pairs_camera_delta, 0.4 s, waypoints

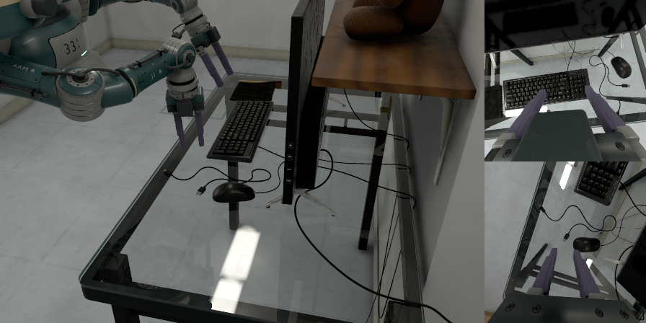R -120 -48 1111, 6 77 64, 100 -8 1, 32. L -50 -240 1313, 46 81 36, -27 51 -82, 80. Camera 713, -1 -85 -53

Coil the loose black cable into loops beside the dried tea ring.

R: position x=+16 y=+20 z=+38 rotation rx=+4.6 ry=+20.4 rz=+15.9 | L: position x=+16 y=-8 z=+13 rotation rx=-2.6 ry=+6.0 rz=-7.7
